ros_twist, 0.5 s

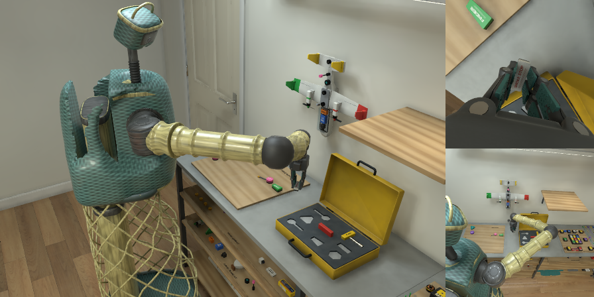R 737 -141 130, 1 -1 -100, 82 -57 1, 21. Base. Camera 80 -1703 1188, 17 87 -46, 98 -20 -2

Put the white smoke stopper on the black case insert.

twist: {linear: {x: 0.000, y: -0.241, z: -0.001}, angular: {x: 0.01, y: 0.01, z: 0.59}}
gripper: {position: 0.000}
cmd_vel: {linear: {x: 0.000, y: 0.000}, angular: {z: 0.000}}
